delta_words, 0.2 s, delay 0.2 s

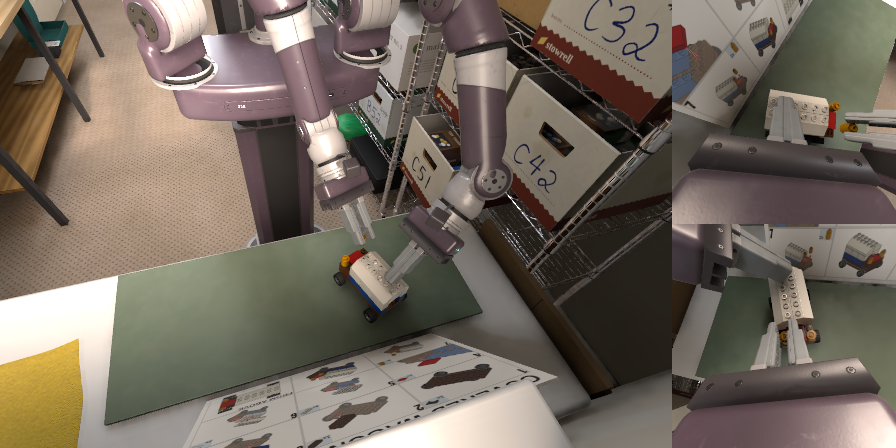R 77 524 386, 42 68 -60, -82 -1 -57, 15. L 129 525 301, -56 71 -42, -59 0 80, 0. Base. Camera 645, 4 79 62, 100 -5 0

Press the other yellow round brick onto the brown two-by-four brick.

R right 8 down 21 away 1 tipaway 1 ccw 2 close 15 L down 3 tipaway 0 B500500500
